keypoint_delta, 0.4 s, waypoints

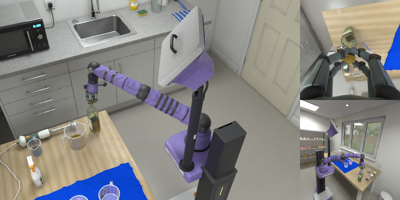R -351 1369 1435, -17 98 -7, 37 0 -93, 0, tips 19 -6 144, 18 8 145, -18 12 145, -18 -14 146. Camera 2458, 1 69 73, 100 -2 0

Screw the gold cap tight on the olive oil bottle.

R499515496503500510494500508t499511495i500479489m500479490r500523489
